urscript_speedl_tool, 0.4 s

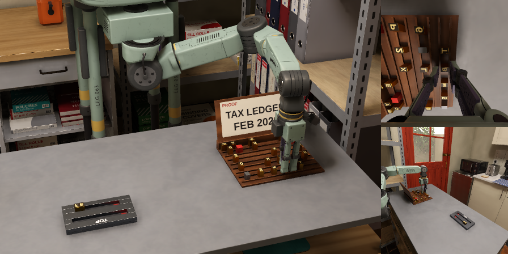R 267 959 1422, 0 100 0, 30 0 -95, 23. Base. Camera 998, 0 51 86, 100 0 0

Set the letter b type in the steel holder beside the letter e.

speedl(in_tool([0.000, 0.000, 0.000, 0.00, 0.00, 0.00]), a=5)
rq_move(227)
set_base([0.000, 0.000, 0.000])
